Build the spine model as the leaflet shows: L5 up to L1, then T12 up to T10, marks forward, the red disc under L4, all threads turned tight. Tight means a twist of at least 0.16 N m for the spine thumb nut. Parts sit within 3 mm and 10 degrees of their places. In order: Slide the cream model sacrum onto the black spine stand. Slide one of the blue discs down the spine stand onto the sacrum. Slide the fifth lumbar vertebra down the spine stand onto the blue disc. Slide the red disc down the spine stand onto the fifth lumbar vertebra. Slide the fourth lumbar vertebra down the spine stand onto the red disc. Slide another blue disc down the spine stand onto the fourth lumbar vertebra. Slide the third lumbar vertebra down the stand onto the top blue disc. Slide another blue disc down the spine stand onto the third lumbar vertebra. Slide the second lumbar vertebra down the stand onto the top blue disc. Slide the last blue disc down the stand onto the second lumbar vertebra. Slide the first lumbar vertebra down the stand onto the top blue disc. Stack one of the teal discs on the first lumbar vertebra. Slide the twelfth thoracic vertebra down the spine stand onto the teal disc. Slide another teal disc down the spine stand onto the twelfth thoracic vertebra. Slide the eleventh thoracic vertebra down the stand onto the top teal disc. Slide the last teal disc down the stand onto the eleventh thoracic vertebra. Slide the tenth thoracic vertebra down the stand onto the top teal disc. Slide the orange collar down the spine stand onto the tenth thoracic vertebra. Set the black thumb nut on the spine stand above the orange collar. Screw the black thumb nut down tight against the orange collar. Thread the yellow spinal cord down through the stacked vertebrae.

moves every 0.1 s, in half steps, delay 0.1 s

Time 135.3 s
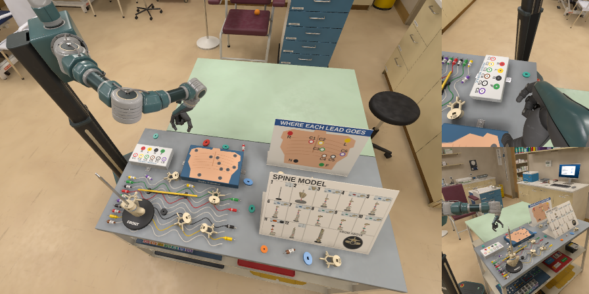C554 R442708424506585448410527534043t515507619i515587620m506544575r490540566l479539560e412629388

R547548523499432513500
R549550518498432516500
R550552516494434519500
R549550513492438520500
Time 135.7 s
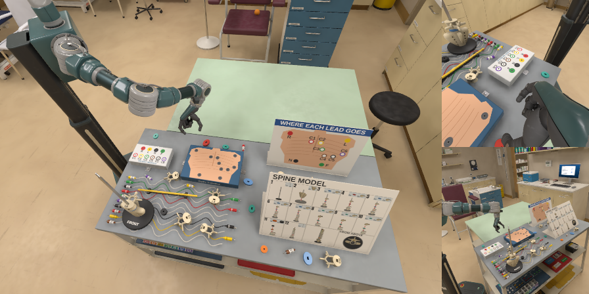C554 R453718428521586454402517487043t515507619i515587620m506544575r490540566l479539560e421635402

R545546512493446519500
R536538508492454514500
R528528505494464510500
R520520504493474506500
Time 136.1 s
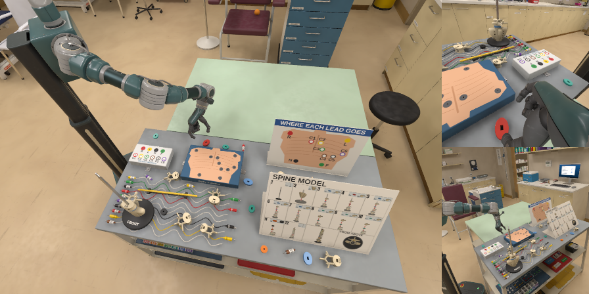C554 R463727430526587458412503452043t515507619i515587620m506544575r490540566l479539560e426641415

R514512503497482503500
R503506503497490501500
hold
hold
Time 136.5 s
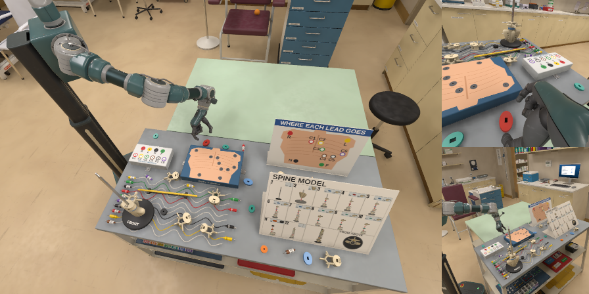C554 R466730431528587459418500443043t515507619i515587620m506544575r490540566l479539560e427643420

R497498501
R498500499
R499506497500498500500
R499516493500496500500
R501528487500494500500
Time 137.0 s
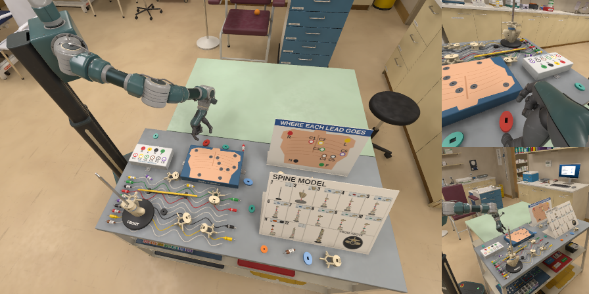C554 R466730431529586459418500443043t515507619i515587620m506544575r490540566l479539560e427644420

R504538484501492498500
R503540486
R501536492500496500500
R500526496
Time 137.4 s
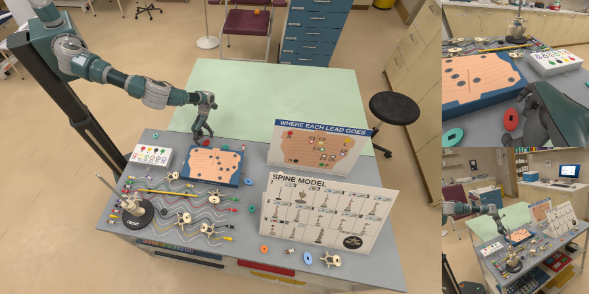C554 R467737428531587460421500439043t515507619i515587620m506544575r490540566l479539560e426647421

R498516499
Rt499500500
R498508499t498500500i499499500
hold
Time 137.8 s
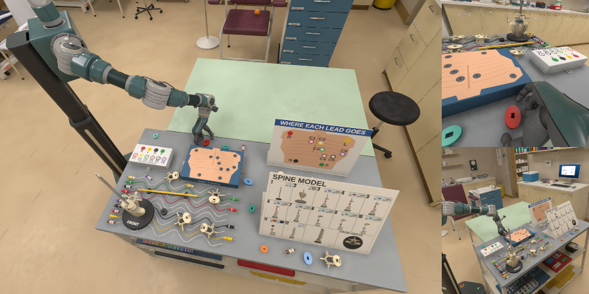C554 R467740427531586460421500438043t517507619i516587619m506544575r490540566l479539560e426649423

Rt497500500i498499500
Rt498502497i499496496
R499512497t498505493i499494493
R499514497t499505492i500494492
R498514495t499506493i501496493
